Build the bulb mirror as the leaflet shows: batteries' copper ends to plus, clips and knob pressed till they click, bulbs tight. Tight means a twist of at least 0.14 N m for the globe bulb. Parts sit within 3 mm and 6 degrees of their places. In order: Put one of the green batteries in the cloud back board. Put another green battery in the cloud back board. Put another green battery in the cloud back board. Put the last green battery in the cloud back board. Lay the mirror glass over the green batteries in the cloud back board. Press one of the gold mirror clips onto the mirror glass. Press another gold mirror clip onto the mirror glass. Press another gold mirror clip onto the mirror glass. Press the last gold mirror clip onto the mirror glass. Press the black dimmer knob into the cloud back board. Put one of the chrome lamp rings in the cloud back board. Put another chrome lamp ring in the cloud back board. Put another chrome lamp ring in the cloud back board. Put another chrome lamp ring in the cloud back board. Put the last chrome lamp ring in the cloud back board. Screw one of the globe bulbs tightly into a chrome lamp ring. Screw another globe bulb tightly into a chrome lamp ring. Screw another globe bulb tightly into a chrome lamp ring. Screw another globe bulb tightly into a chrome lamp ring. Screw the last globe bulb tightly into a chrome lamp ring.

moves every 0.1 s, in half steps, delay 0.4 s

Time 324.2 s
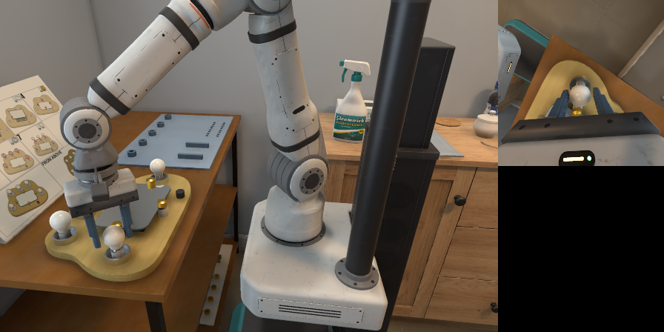C528 R435606375500600501420500439046e505497412

R501500502500622500500
R499500498502628499500
R499500498500630500500
R499500498500630500500
R498500496501630497500
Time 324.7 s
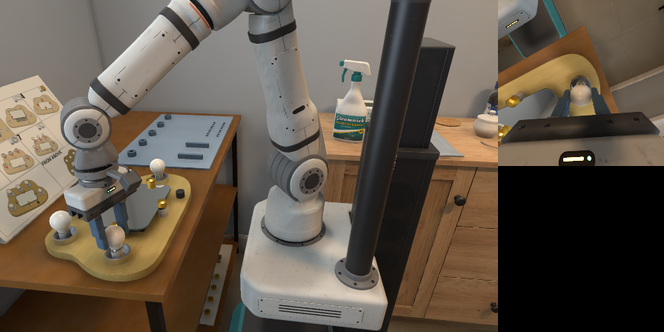C528 R435606375500600500445500416039e505497412

R498500496499628498500
R498500496499628498500
R497500497499628498500
R497500497499630498500
R497500497499630498500
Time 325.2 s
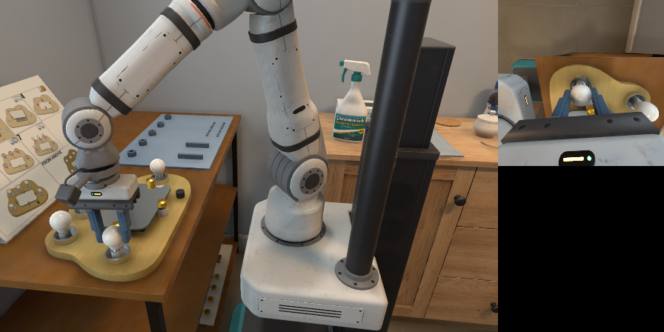C528 R435606375500600500401500513038e505497412

R497500497499630498500
R497500497500628500500
R496500500500628500500
R496500500500628500500
R496500500500630500500
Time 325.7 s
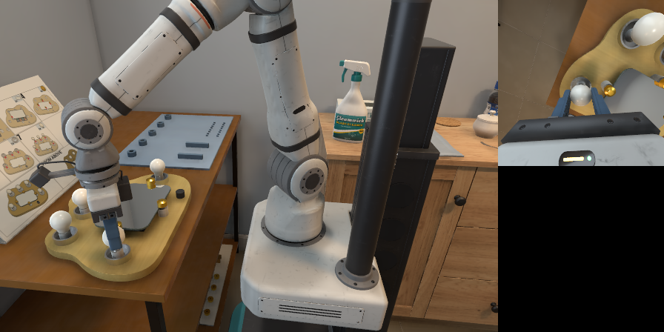C528 R435606375500600501468499595038e505497412

R496500500500630500500
R496500502502630499500
R496500502502628499500
R498500501502628499500
R498500501502628499500
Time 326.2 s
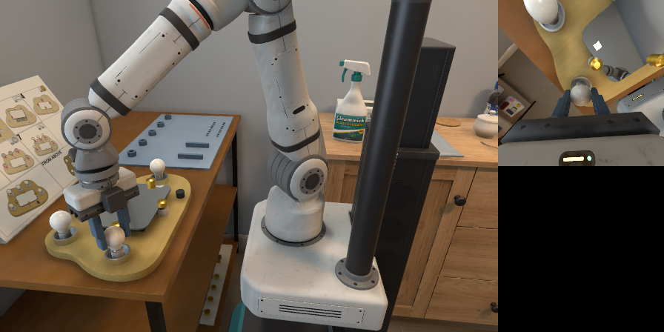C528 R435606375501600500571500570038e505497412

R498500501501628497500
R498500501501610497500
R500500500499564498500
R500500500499522498500
hold
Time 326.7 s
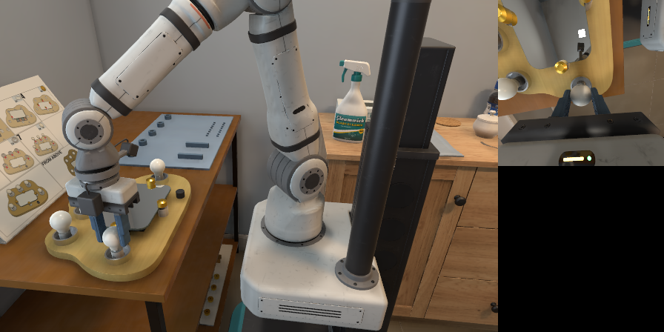C528 R435606375499600500594501466038e505497412

hold
R500500500500452500510
R500500500500402500508
R500500500497374499500
R500500500497372499500
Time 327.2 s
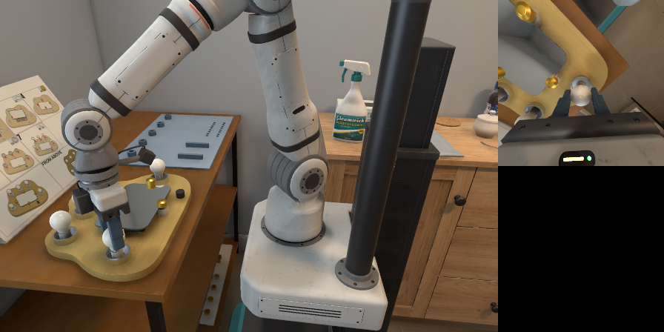C528 R435606375500600500566501425038e505497412

R500498500498372501500
R500498500501372502500
R501500502501372502500
R500500500500372500500
R500500500500372500500
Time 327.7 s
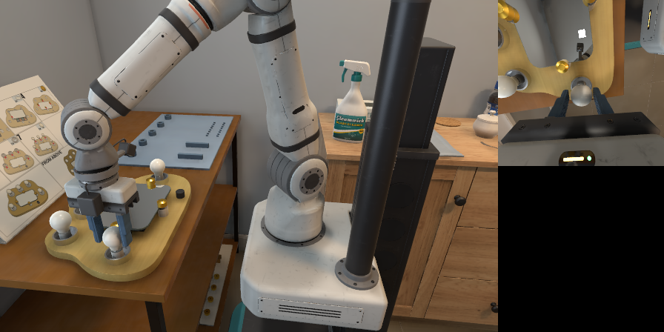C528 R435606375500600499600500491046e505497412

R500500500498372501500
R501500502498372501500
R500500500500372500500
R500500500500372500500
R500500500500372500500
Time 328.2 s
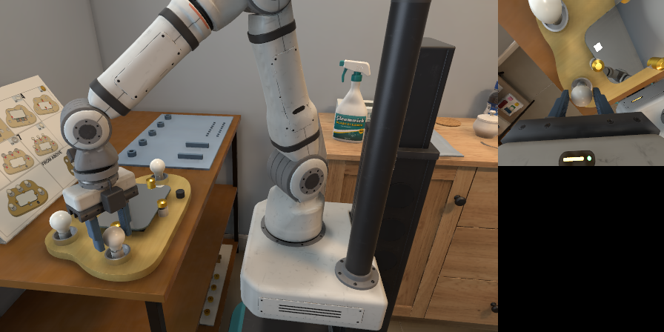C528 R435606375500600500551500586046e505497411

R501498502498372501500
R500500500499372503500
R500500500501372502500
R500500500501372502500
R500500500500372500500
